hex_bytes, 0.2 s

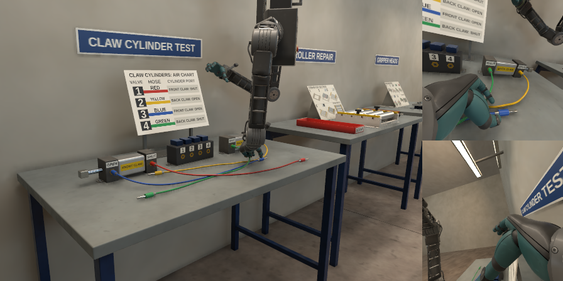R 43 18 1755, 11 41 -90, -71 -60 -36, 96, tips 15 -12 123, 21 106 124, 4 106 125, -13 107 122. L 210 377 1427, 51 70 50, 70 0 -72, 16, tips 15 -25 124, 15 -68 125, 7 -44 74, -10 -40 66. Base. Camera 413, 0 21 98, 100 -1 0

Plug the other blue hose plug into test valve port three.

8008008008008008000008008008008008008008008008008008008008187FD8377DB80781CD50800800800800800800800800800800800800800800800
